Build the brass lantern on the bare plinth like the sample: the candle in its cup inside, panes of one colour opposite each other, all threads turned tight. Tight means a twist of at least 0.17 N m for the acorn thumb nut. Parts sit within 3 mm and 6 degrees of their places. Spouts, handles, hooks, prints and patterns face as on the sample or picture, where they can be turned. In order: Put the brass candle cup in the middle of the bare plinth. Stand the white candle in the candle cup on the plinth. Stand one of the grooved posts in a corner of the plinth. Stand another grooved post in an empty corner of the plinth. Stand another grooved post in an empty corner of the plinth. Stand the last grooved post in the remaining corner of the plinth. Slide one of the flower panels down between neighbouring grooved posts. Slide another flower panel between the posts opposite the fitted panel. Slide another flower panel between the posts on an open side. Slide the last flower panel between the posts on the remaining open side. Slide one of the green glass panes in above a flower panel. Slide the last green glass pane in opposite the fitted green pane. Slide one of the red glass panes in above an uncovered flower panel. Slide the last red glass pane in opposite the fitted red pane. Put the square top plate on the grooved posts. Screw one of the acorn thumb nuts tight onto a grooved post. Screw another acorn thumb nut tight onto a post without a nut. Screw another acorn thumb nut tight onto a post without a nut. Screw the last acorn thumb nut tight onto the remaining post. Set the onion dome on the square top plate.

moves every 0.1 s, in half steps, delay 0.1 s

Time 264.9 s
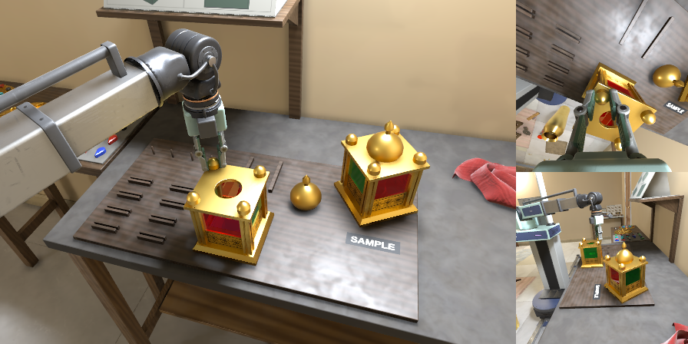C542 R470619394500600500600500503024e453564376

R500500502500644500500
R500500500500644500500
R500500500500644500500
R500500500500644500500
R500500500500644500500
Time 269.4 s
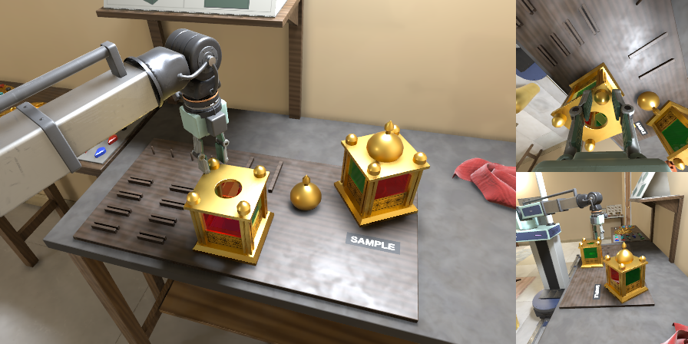C542 R470619395500600500558500581034e453564376

R500500500500358500500
R500500500500358500500
R500500500500356500500
R500500500500372500479
R500500500500448500500
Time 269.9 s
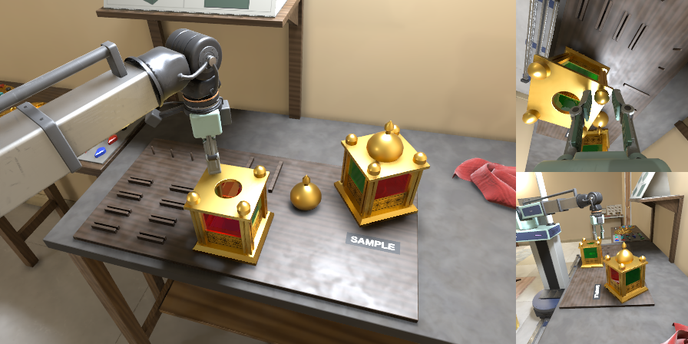C542 R470619395500600500460500592034e453564376

R500500500500538500500
R500500500500608500500
R500500500500636500500
R500500500500642500500
R500500500500642500500
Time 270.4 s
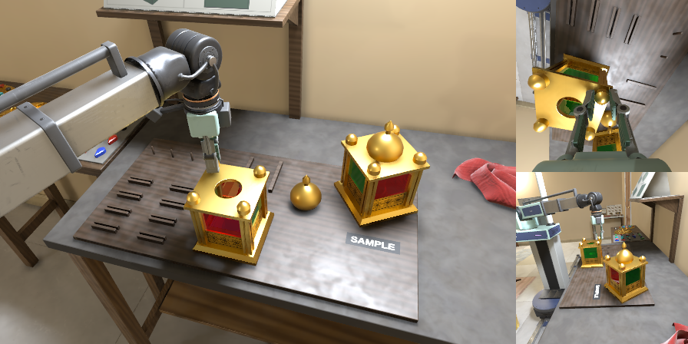C542 R470619394500600500518500598024e453564376

R500500500500644500500
R500500500500644500500
R500500500500644500500
R500500500500644500500
R500500502500644500500
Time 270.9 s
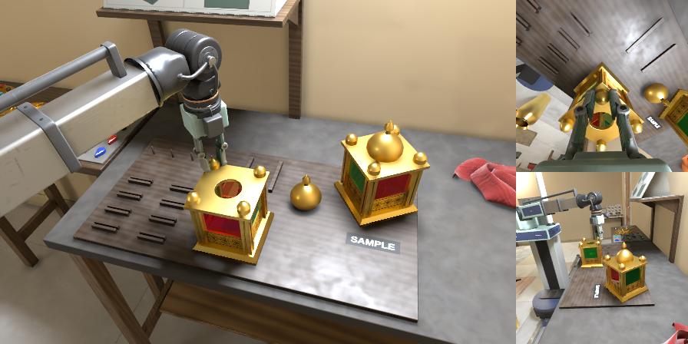C542 R470619394500600500594500534024e453564375

R500500502500644500500
R500500502500644500500
R500500500500644500500
R500500500500644500500
R500500500500644500500
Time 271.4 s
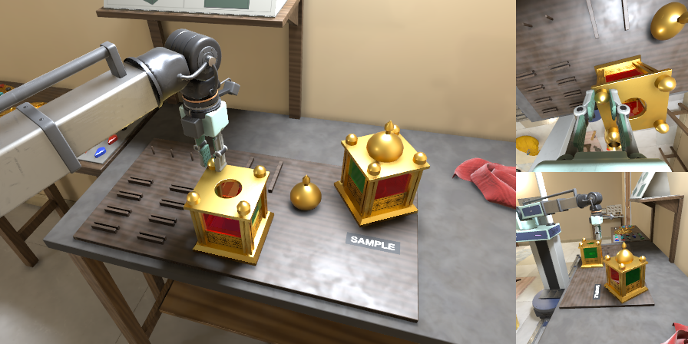C542 R470619394500600500576500435024e453564376

R500500500500644500500
R500500500500644500500
R500500500500642500500
R500500500500642500500
R500500500500644500500
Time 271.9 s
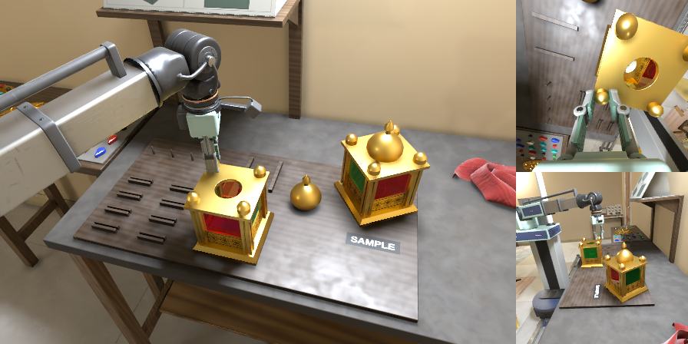C542 R470619394500600500483500402024e453564376

R500500500500644500500
R500500500500644500500
R500498500500644500500
R500498500500644500500
R500498500500644500500
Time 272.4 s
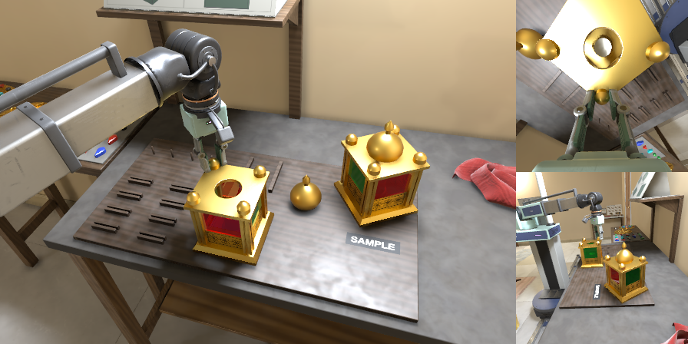C542 R470619395500600500406500466024e453564376

R500498500500644500500
R500498500500636500500
R500498500500598500500
hold
hold
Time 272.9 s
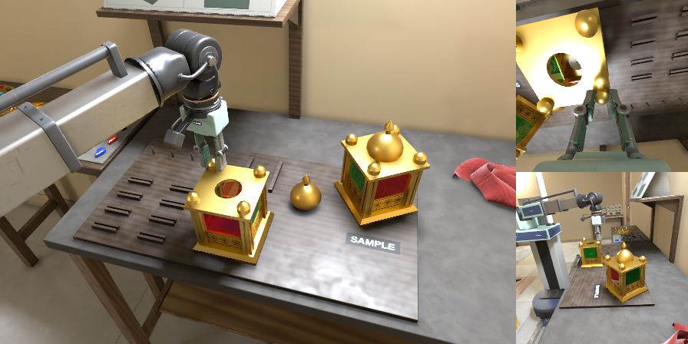C542 R470619395500600500412500547024e453564376

hold
hold
R500498500500454500510
R500498500500408500500
R500498500500370500500
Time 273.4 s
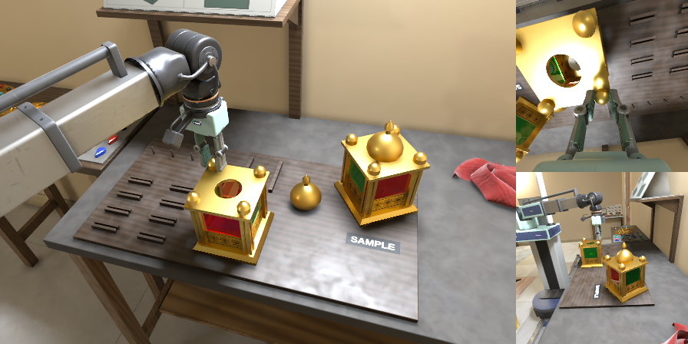C542 R470619395500600500404500529027e453564376

R500500500500360500500
R500500500500358500500
R500500500500356500500
R500500500500356500500
R500500500500356500500
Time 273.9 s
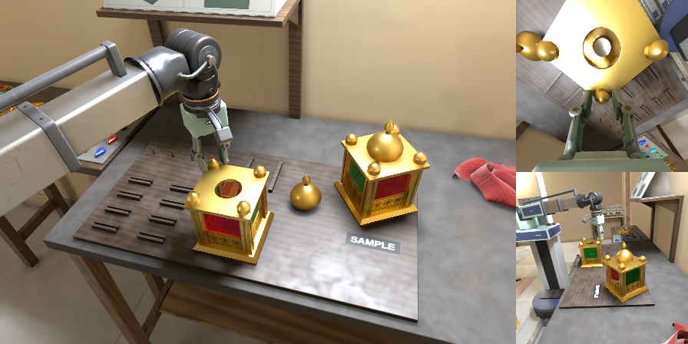C542 R470619395500600500420500441034e453564376

R500500500500356500500
R500500500500356500500
R500500500500356500500
R500500500500358500500
R500500500500358500500
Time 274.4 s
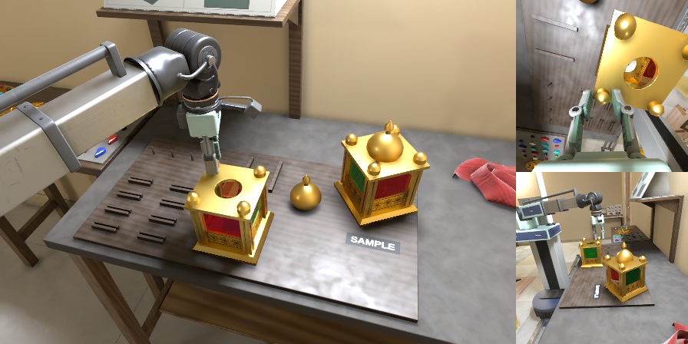C542 R470619395500600500511500401034e453564376

R500500500500356500500
R500500500500356500500
R500500500500356500500
R500500500500356500500
R500500500500356500500
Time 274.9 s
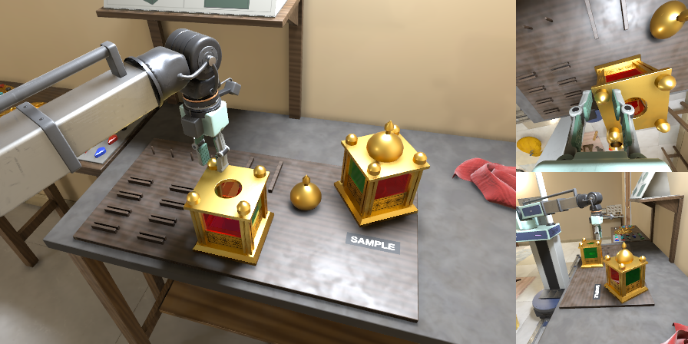C542 R470619395500600500592500460034e453564376

R500500500500356500500
R500500500500356500500
R500500500500356498500
R500500500500358498500
R500500500500358498500
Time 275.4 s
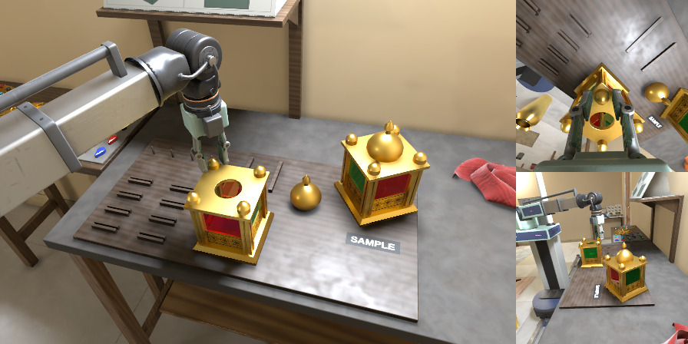C542 R470619395500600500580500560034e453564376

R500500500500372500484
R500500500500448500500
R500500500500538500500
R500500500500608500500
R500500500500636500500
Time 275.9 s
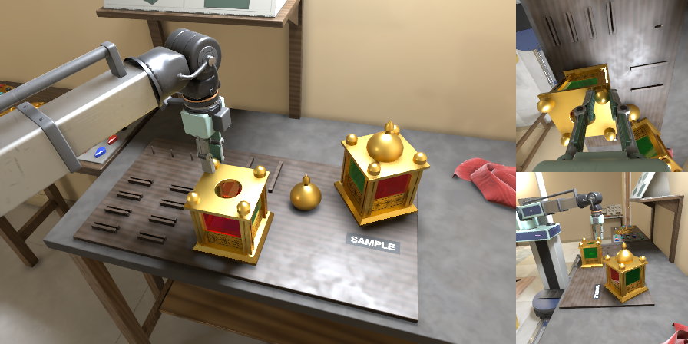C542 R470619394500600500557500582024e453564376

R500500500500642500500
R500500500500642500493
R500500500500644500500
R500500500500644500500
R500500500500644500500
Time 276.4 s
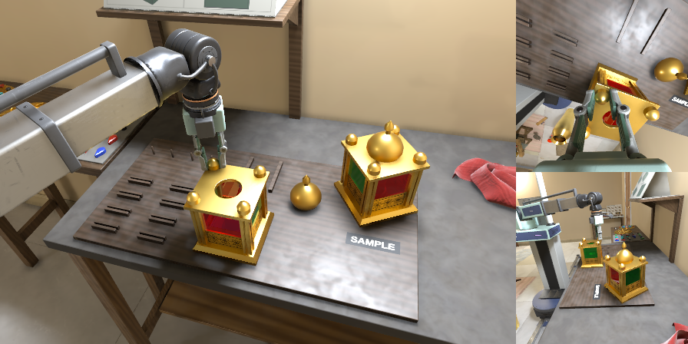C542 R470619394500600500600500493024e453564376

R500500500500644500500
R500500500500644500500
R500500500500644500500
R500500500500644500500
R500500500500644500500
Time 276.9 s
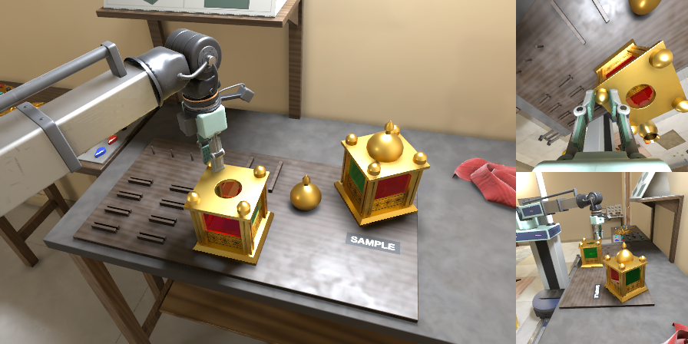C542 R470619394500600500553500415024e453564376

R500500500500644500500
R500500500500644500500
R500500500500644500500
R500500500500644500500
R500500500500644500500
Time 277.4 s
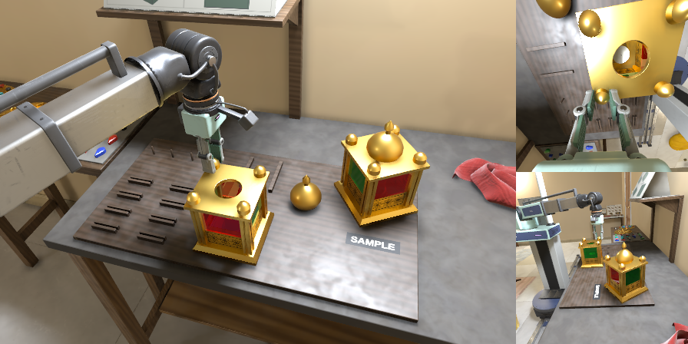C542 R470619394500600500453500412024e453564376

R500500500500644500500
R500500500500646500500
R500500500500640500500
R500500500500622500500
R500500500500594500500
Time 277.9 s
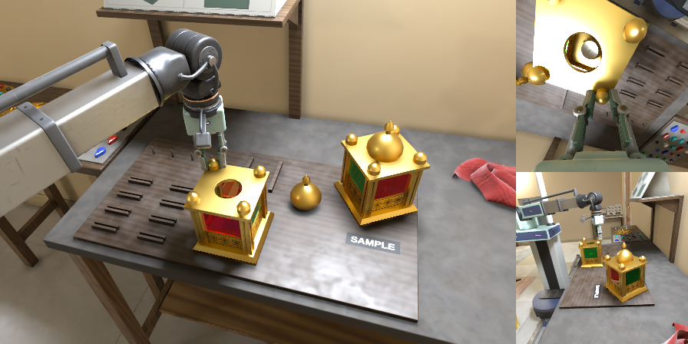C542 R470619395500600500400500503025e453564376

R500500500500564500500
R500500500500540500500
R500500500500522500500
hold
hold
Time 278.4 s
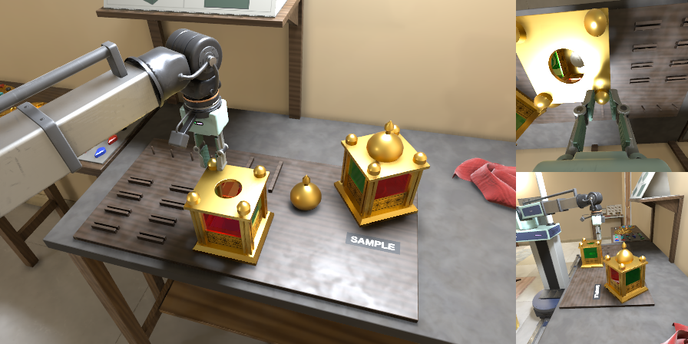C542 R470619394500600500406500533024e453564376

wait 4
R500502500
hold
hold
R500502500500502500510
hold
hold
hold
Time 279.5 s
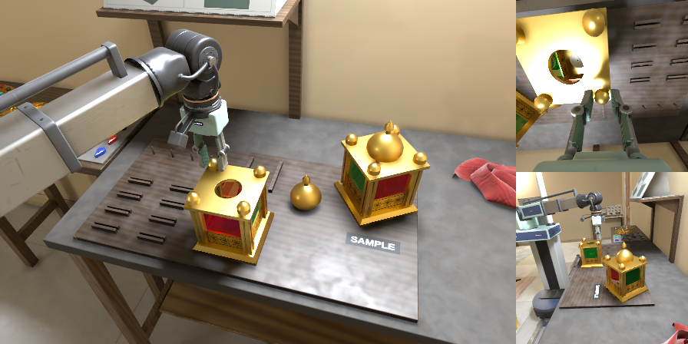C542 R470619394500600500406500534034e453564376

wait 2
R500482500
R502460500
R508426501
R520410502500500500540
R556438508500498500540
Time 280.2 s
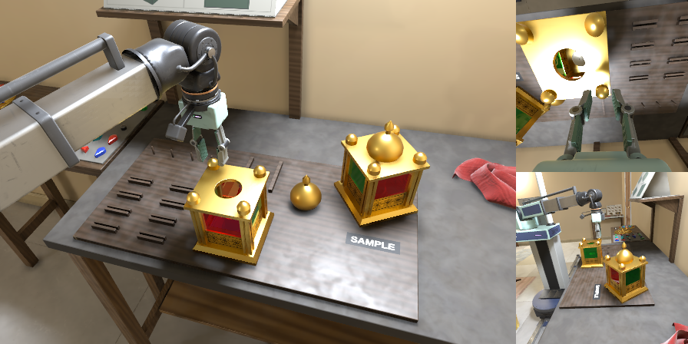C542 R470612395500600500406500534034e455556376

R591488511500496500540
R619544516500496500540
R629576517500496500521
R631592517500496500500
R631596517500494498500
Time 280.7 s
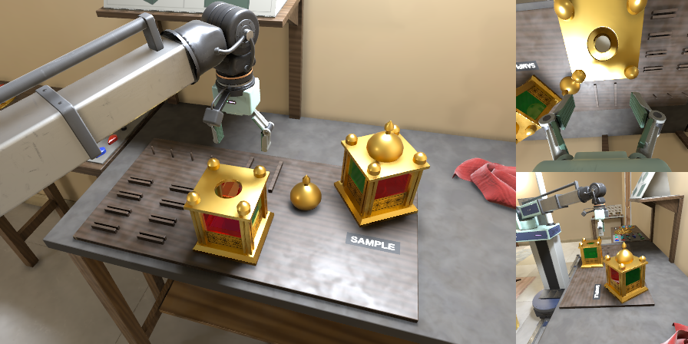C542 R488612397500600500405499532090e471557379

R627596517
R619590514500496498500
R595572512
R567550509500498500500
R536526506
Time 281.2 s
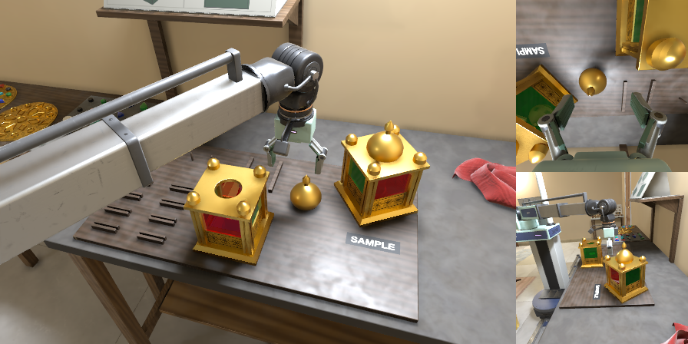C542 R516632400500600500404500529090e498576384

hold
hold
hold
R500518500
R500540500
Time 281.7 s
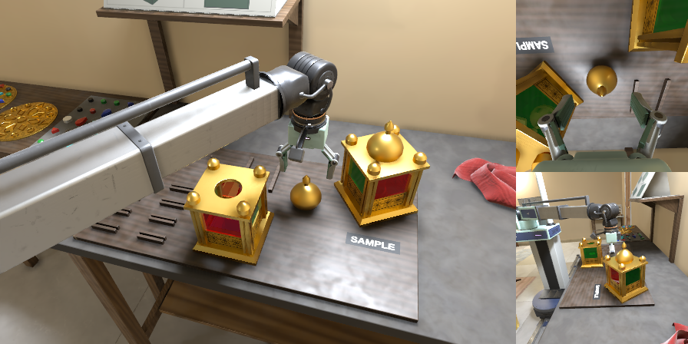C542 R518635401500600500404500528090e499578385

R500574500
R500594500
R500594500
R500574500
R500544500
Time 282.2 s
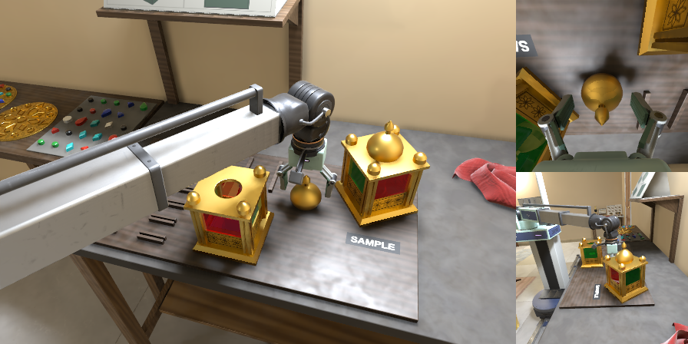C542 R519652401500600500404500528090e500592385

hold
hold
R500500500500500500460
R500500500500500500460
R500500500500500500460
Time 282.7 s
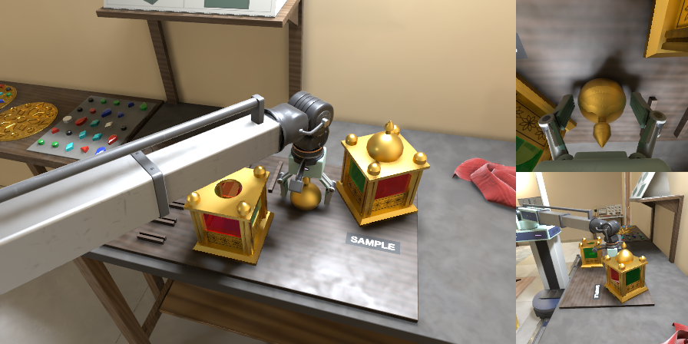C542 R519654401500600500404500528074e500595385

R500500500500500500460
R500500500500500500490
R500500500500500500490
R500500500500500500490
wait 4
R500484500
R498462498
R496420498
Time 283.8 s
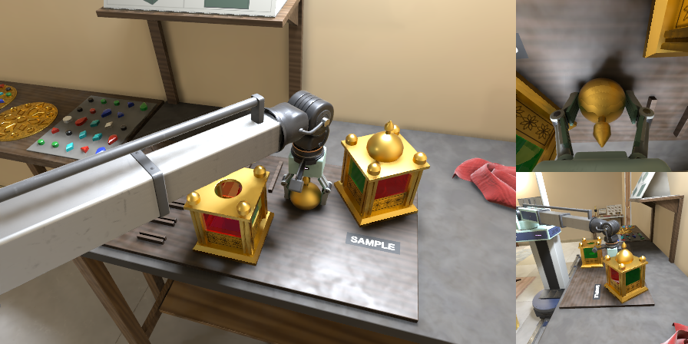C542 R519653401500600500404500528072e500594385

R492384495
R485358492
R473348485
R456350475
R439360466
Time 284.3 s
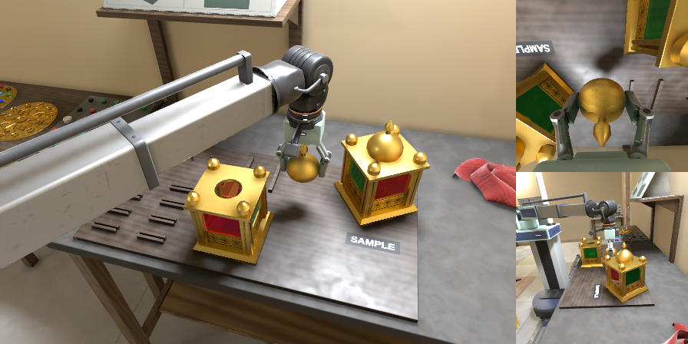C542 R515625399500600500404500528072e495568382

R412384453
R391408441
R374438431
R369464428
R378506433
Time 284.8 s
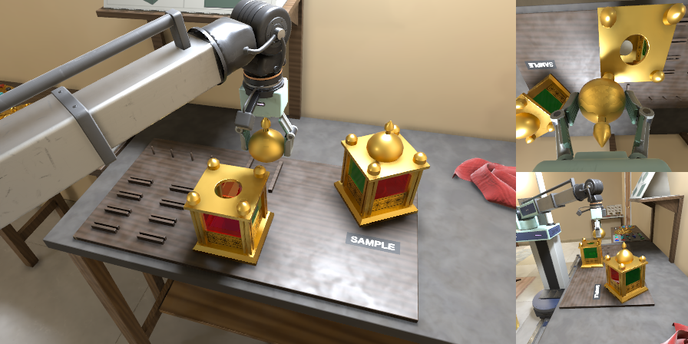C542 R492606386500600500404500528072e474552370

R397540445
R433558463
R466556480
R489536493
hold
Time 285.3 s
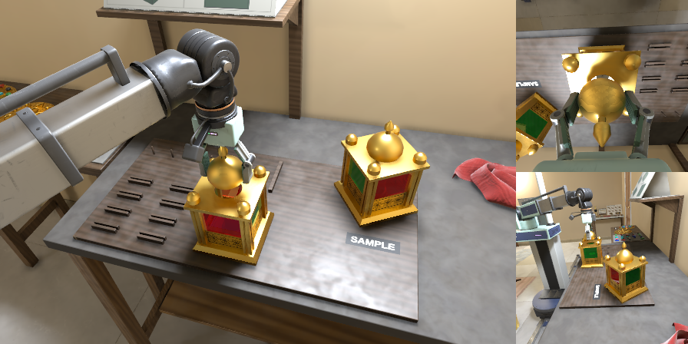C542 R478615379500600500404500528072e460559362

hold
R500500500
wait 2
R500508500
R500518500
R500528500
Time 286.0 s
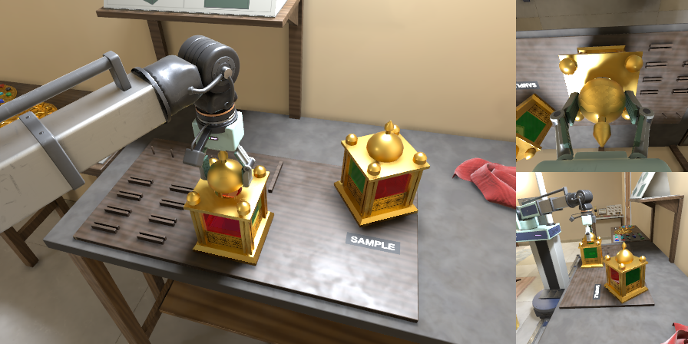C542 R478617379500600500404500528072e460562362

R500528500
R500518500
hold
hold
R500502500500500500514
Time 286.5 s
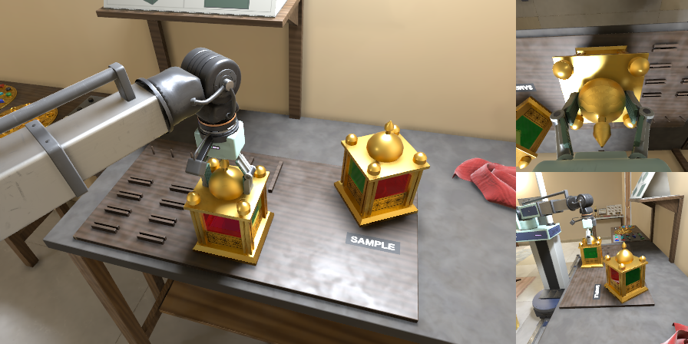C542 R478621379500600500404500528072e460565362

hold
hold
hold
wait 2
R500488500
R500470500
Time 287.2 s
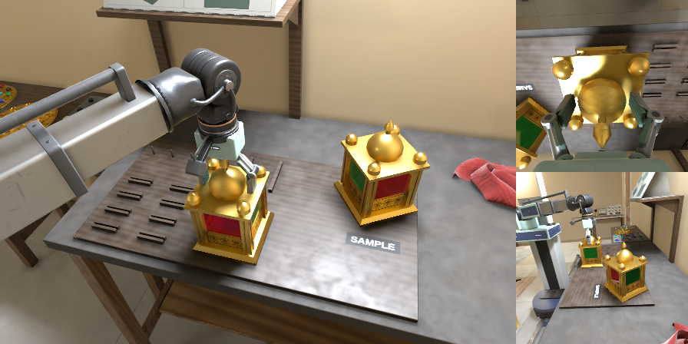C542 R478621379500600500404500528086e460565362

R500438500
R498412500
R494392495
R487388489
R471406473
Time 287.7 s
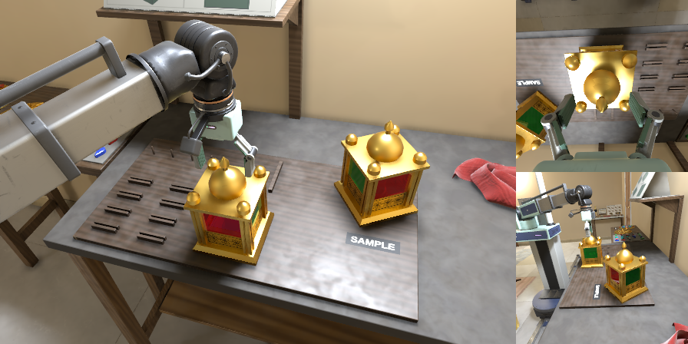C542 R478608379500600500404500528086e460554362

R454432457
R453460453
R462478462
R478490478
hold
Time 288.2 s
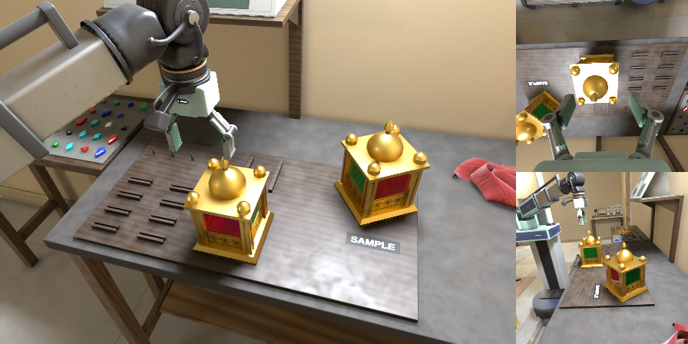C542 R470594371500600500404500528086e452542354

hold
hold
hold
hold
hold
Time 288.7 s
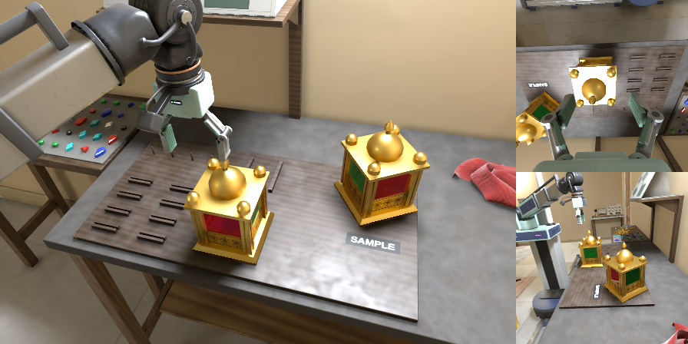C542 R469593370500600500404500528086e451542353

hold
hold
hold
hold
hold
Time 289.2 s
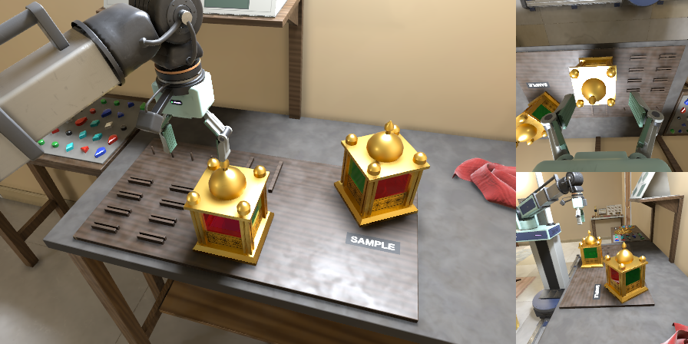C542 R469593370500600500404500528086e451542353

done
